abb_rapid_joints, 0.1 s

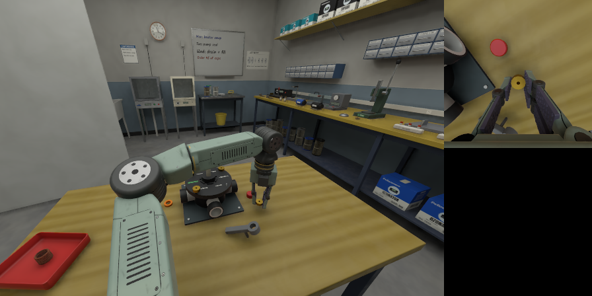R joints -4 110 83 97 69 94 -55, 568 -373 42, 0 0 -100, -64 -77 0, 24. Torso joints 566. Base. Camera 238 -43 468, 80 -42 -43, -46 -89 0
MoveAbsJ [-3.8,110.1,83.4,96.6,69.2,93.8,-54.9], vmax, fine, tool0;
g_MoveTo 24.1;
Set_torso [565.8];
Set_base [0.0,0.0,0.0];

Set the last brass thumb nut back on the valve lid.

MoveAbsJ [-4.1,113.6,81.5,93.5,65.6,96.3,-74.1], vmax, fine, tool0;
g_MoveTo 18.5;
Set_torso [566.6];
Set_base [0.0,0.2,0.0];
